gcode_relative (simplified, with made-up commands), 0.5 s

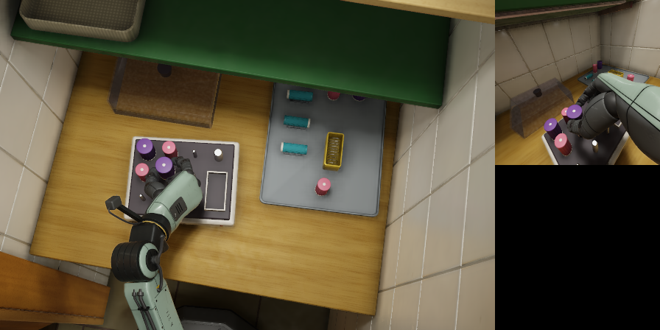R 436 326 998, 33 63 -71, 89 -46 0, 16, tips 20 31 148, 21 79 150, 8 54 75, -13 52 68. Base. Camera 261 -8 2273, 21 15 -97, 57 -82 0

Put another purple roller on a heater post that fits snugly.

G91 G1 X-1.4 Y0.5 Z-24.2 A0.0 B0.0 C0.0 S0.8
M100 (thumb) 1.9 15.3 -7.2
M100 (index) 2.7 -15.9 -8.3
M100 (ring) 0.0 -1.1 0.0
